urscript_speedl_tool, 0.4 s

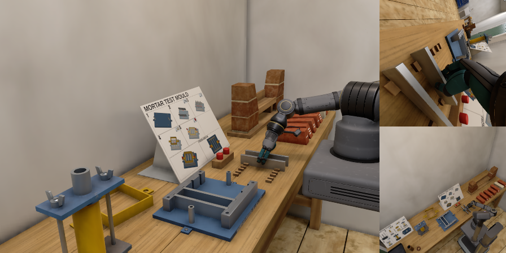R 255 481 1128, -30 94 17, -51 0 -86, 5, tips 14 32 102, 20 49 103, 4 50 102. Base. Camera 508, -1 29 96, 100 4 0

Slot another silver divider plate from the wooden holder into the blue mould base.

speedl(in_tool([-0.040, 0.008, -0.105, 0.00, 0.00, 0.00]), a=5)
rq_move(255)
set_thumb([0.000, 0.000, 0.000])
set_index([0.000, 0.000, 0.000])
set_middle([0.000, 0.000, 0.000])
set_base([0.000, 0.000, 0.000])
